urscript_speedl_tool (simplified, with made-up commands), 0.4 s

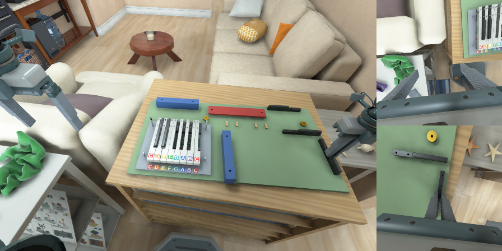R 528 544 322, 0 100 0, 100 0 -10, 10. L -366 350 300, 0 100 0, 100 0 -9, 128. Base. Camera 586, 0 77 64, 100 0 0

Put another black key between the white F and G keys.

right: speedl(in_tool([0.001, -0.035, -0.114, 0.00, 0.00, 0.00]), a=5)
right: rq_move(255)
left: speedl(in_tool([0.000, 0.000, 0.000, 0.00, 0.00, 0.00]), a=5)
left: rq_move(0)
set_base([0.000, 0.000, 0.000])
